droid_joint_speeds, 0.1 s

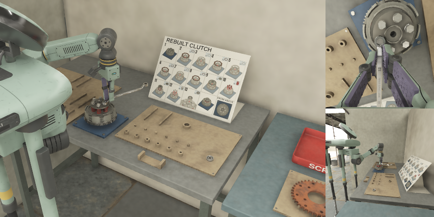R joints -74 106 61 120 61 105 142, 577 61 125, 0 1 -100, 28 96 1, 10. Torso joints 585. Base. Camera -301 -855 856, 68 50 -53, 61 -79 3

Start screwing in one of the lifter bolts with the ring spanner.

[0.03, 0.06, -0.08, -0.03, -0.01, 0.03, 0.05, 1.00, 0.002, 0.000, 0.000, 0.00]
